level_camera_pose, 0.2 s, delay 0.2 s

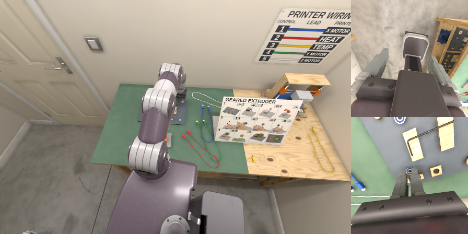R 26 808 627, 0 100 -1, -97 1 26, 12. L -466 645 -132, 0 100 0, 18 0 98, 94. Base. Head -79 58. Camera 1717, 0 85 53, 100 0 0
R506702407500600499403501526012 L384661217500600500518500598094 B500500500 E500500

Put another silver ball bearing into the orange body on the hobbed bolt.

R507706407501600500403500526033
